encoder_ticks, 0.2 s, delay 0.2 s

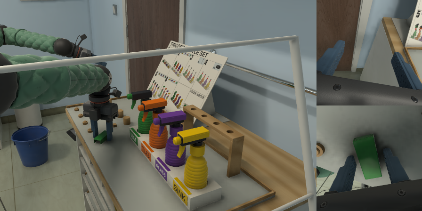R joints 106 35 -111 116 -84 74 16, 665 -66 22, 0 -1 -100, 88 -48 0, 46. L joints 85 96 -88 138 27 -51 -107, 647 503 148, 91 10 -40, 12 -99 1, 78. Torso joints 566. Base. Camera 751 -969 498, 11 92 -38, 99 -12 0
3252,2452,785,3371,1095,2893,2234,46,3017,3136,1046,3613,2352,1463,835,78,566,0,0,2048

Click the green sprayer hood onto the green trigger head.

3251,2454,786,3372,1093,2890,2234,6,3017,3136,1046,3613,2351,1463,835,78,566,0,0,2048
